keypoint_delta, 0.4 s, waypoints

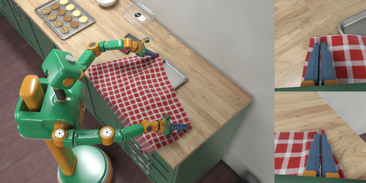R 219 1503 780, 88 43 20, 22 0 -98, 2. L 73 1503 1275, 68 70 22, 31 0 -95, 2. Camera 2439, -2 83 56, 100 2 0

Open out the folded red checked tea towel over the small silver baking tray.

R499509500499505494497505502 L516508505497505494494505503
